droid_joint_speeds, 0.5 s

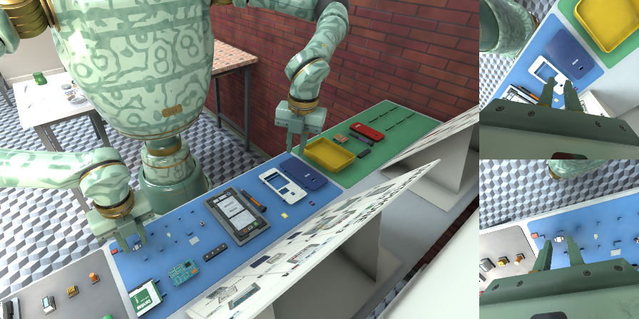R joints 58 50 -85 111 85 -91 91, 383 -230 24, 1 0 -100, 2 100 0, 28. L joints 81 46 -94 108 103 -94 33, 434 204 112, 1 0 -100, 87 50 1, 20. Torso joints 369. Base. Camera 793 -236 542, -62 45 -64, 59 80 -1

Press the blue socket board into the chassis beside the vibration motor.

[-0.02, -0.01, 0.00, -0.03, -0.03, 0.02, 0.00, 0.75, 0.00, 0.00, 0.00, 0.00, 0.00, 0.00, 0.00, 0.82, 0.000, 0.000, 0.000, 0.000]
